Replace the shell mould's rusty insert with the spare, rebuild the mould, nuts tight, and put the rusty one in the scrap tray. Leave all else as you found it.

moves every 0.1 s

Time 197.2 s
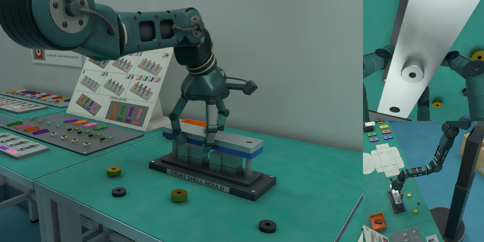C515 R514559422498600504428501430062t500452653i523513655m463521652e463497355

hold
R500497500
hold
hold
hold
R500500499499499500500
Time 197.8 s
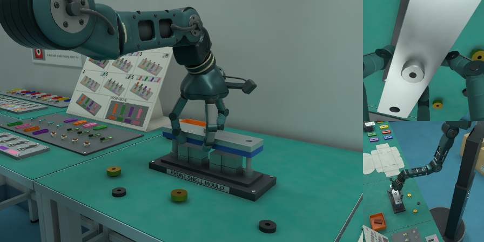C515 R514559423499600504428502430062t500452653i523513655m463521652e463496355

R500502500
R500503500499499500500
R500503500
hold
hold
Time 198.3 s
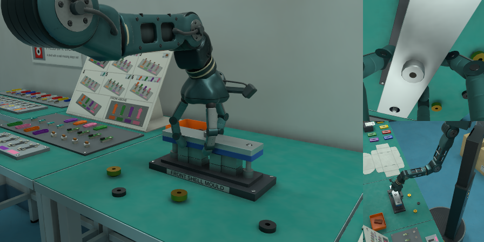C515 R514561423498600502429500429062t500452653i523513655m463521652e463496356

R499498499
hold
hold
hold
R500499500
R500501500501499500500
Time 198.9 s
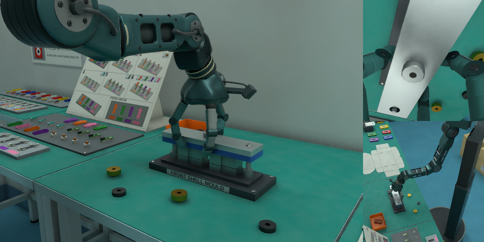C515 R514561423498600502429500429062t500452653i523513655m463521652e463496356

R500502499
R500501499
R500500500500500499500
hold
hold
hold
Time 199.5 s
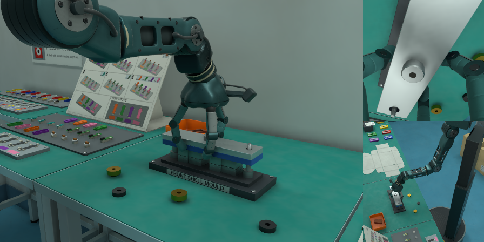C515 R514563423498600502430500429062t500452653i523513655m463521652e463496356

R500500499
R500504499500499500500
R500507500
R500507500
R499507500
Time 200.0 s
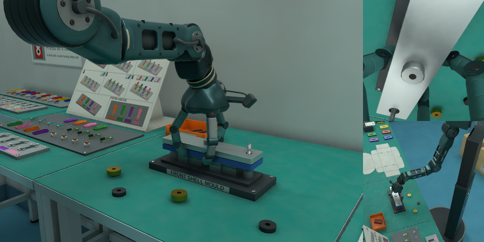C515 R514566423498600502430500429062t500452653i523514655m463521652e464496357

R499508500
hold
R500502499
hold
hold
Rt500513498i508504500m490506500
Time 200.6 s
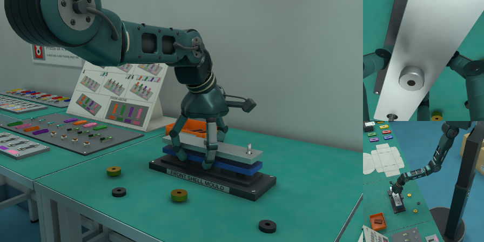C515 R514568423498600502430500428062t500452653i523513655m463521652e464496357

Rt500475498i517510500m476514500
Rt500463494i516509499m474515498
Rt500458492i515509499m474515496
R499502500t500496499i501501499m484509497
Rt500518503i495497499m495503500
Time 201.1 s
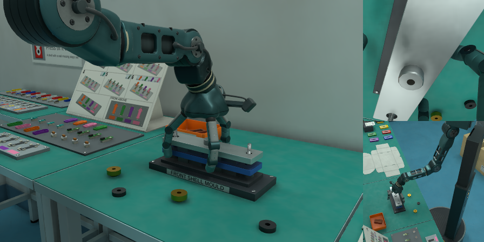C515 R514568422498600502430500428122t500414648i541524654m435538651e464496357

Rt500524505m502499502
Rt500514502i495497499m505497502
hold
Rt500503500
hold
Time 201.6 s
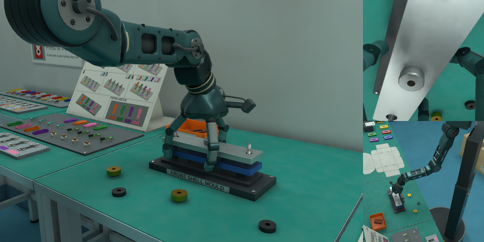C515 R514568423498600502430500428100t500440653i534520653m435538652e464496357

hold
hold
hold
R501500500
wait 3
R500487500499500500500
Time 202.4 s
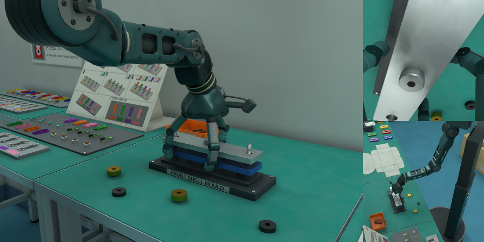C515 R514568422498600502430500428099t500441653i534520653m435537652e464496357

R500473501499500499500
R500468501499500498500
R499472500498500499500
R499483499
R500494500
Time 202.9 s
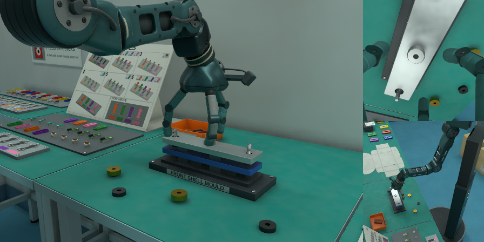C515 R514555423500600500430500428099t500441653i534520653m435537652e463496357

R501500500500500500500
hold
hold
Rt500496500i505503501m499501500
Rt500489502i517510503m496502501
Rt500480501i531518502m494504501
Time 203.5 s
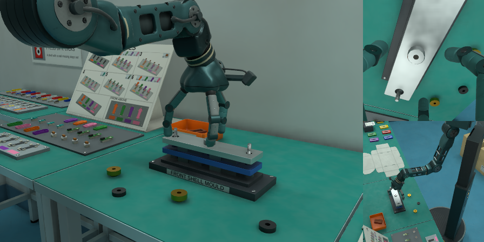C515 R514555423500600500430500428107t500436653i539523654m433538652e463496357

Rt500483500i533519498m494504500
Rt500489499
Rt500494499i512507497
Rt500496499
Rt500496499
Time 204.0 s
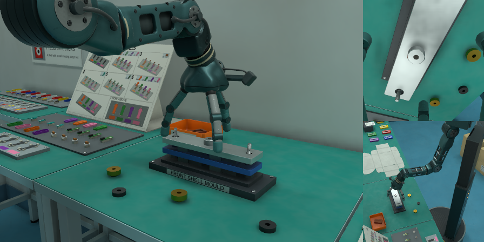C515 R514555423500600500430500428148t500416653i573542653m428542652e463496357

R498499499t500505500i498499500m502499500
R489494495t500513500i492496500m507496500
R477491489i490494500m510494500
R465493483t500509499i491495499m510494499
R457498479t500506500i491495500m510494500
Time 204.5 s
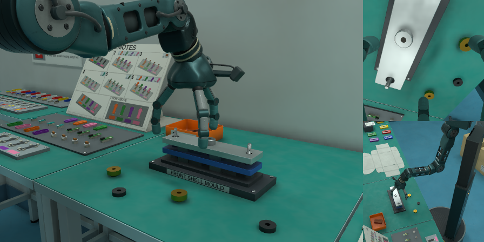C515 R505553419500600500430500428127t500429653i563536653m438536653e458498350

R454504477t500505500i491495500m510494500
R455510478t500505500i490494500m511494500
R458519480t500505500i491495500m510494500
R463527482t500507500i491495500m510494500
R466533483t500508500i490494500m511494500
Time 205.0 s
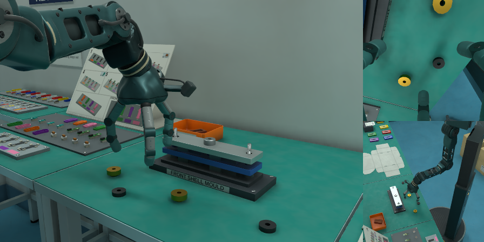C515 R484558409500600500430500428103t500436653i551529653m451528652e448499333

R470535485t500508500i490494500m510494498
R476532488t500508500i490494498m510494493
R483524492t500508500i490494492m510494489
R491513496t500508500i490494488m511494487
R497504499t500511495i490494486m509495490
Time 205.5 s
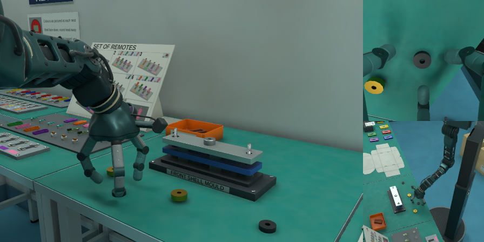C515 R471574402500600500430500428065t500450653i533519646m470517642e448498327

Rt500512491i492495491m503498495
R500500500t500511488i497498495m502499498
Rt500512488i498499498
Rt500508496i498499498m505497498
Rt500510499i488493493m514492492
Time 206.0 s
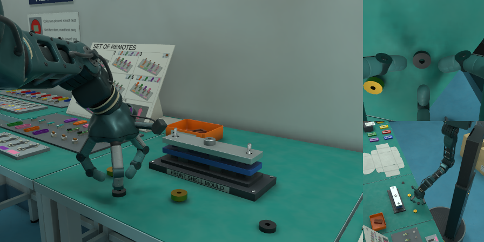C515 R471574402500600500430500428043t500469638i526515636m475514636e448498327

Rt500496502i499500500m500500501
Rt500499497i502501502m496502502
Rt500499497
Rt500505496i494497497m505497497
Rt500512494i483490489m517490489
